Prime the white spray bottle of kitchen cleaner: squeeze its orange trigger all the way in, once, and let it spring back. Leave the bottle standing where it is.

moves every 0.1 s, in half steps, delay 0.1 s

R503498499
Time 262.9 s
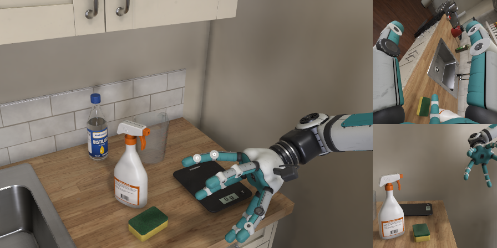C529 R524621384419538455450498587158t500410647i585472647m553573647r447573647l415472647e622552335

Ri502499499l498499499
Ri510497495l490497495
Ri519494489l481494489
Ri518494489l482494489
Ri516495489l484495489
Ri512496490l488496490
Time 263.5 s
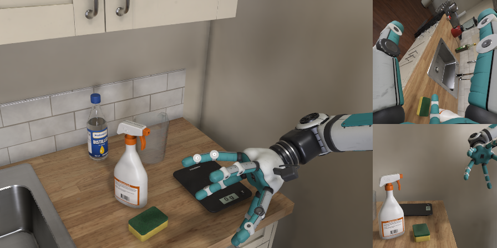C529 R524621384419538455450498587158t500410647i603467637m553573647r447573647l397467637e622552335

hold
Ri505499496l495499496
hold
R495496511508498498500t500504500i501500500m498497500r502497500l499500500
R486492526521494492500t500507500m496494500r504494500
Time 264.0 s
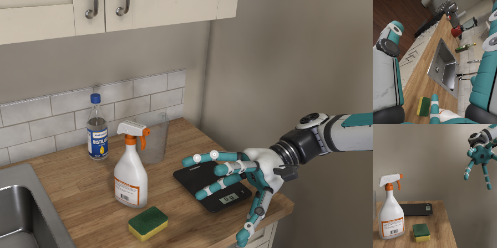C529 R524621384419538455450498587158t500410647i613464629m553573647r447573647l387464629e622552335

R475488543531490489500t500510500m494492500r506492500
R464484557534490488500t500511500m494491500r506491500
R458482566534490488500t500509500m494491500r506491500
R458482566534490488500t500507500m494491500r506491500
R461484565534492488500t500505500m493491500r507491500
